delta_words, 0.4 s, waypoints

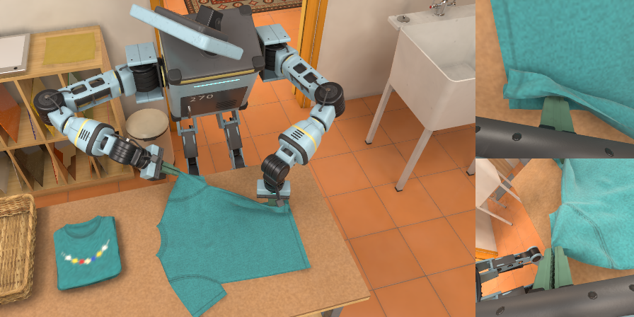R -220 1134 950, 72 67 16, -9 32 -94, 3. L 121 1232 872, 0 100 0, -100 0 6, 0. Base. Camera 2048, 0 75 67, 100 0 0

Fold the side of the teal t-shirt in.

R right 4 up 8 near 14 tipaway 6 cw 6 tipleft 2 close 3 L down 2 away 1 tipaway 0
